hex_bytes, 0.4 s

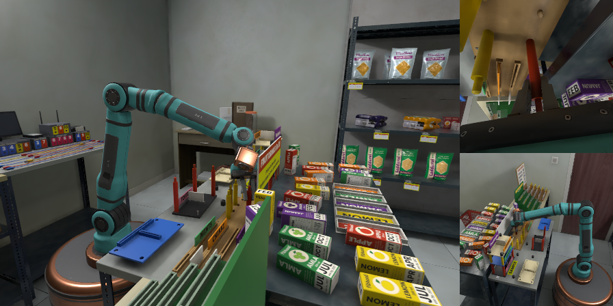R 73 359 815, 9 81 -58, 99 0 16, 17. Base. Camera 458, 0 24 97, 100 -1 0

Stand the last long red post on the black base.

66E6D16DC7197FD6CDFFF800800800
